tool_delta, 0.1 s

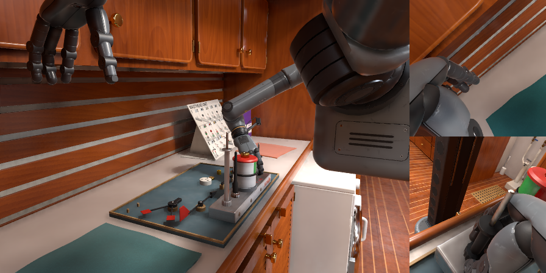R 191 328 1020, 30 95 -4, 2 -5 -100, 23, tips 16 27 123, 25 67 124, 6 67 123, -13 42 58. L -183 -6 447, 0 100 0, 87 0 -50, 96, tips 17 13 122, 29 -106 123, 6 -107 125, -18 -107 121. Base. Camera 390, 0 20 98, 100 1 0

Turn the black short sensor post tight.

R500502499517503448499t500500500i500500500m500499500r500500500 L500502500500500500500 B500500500
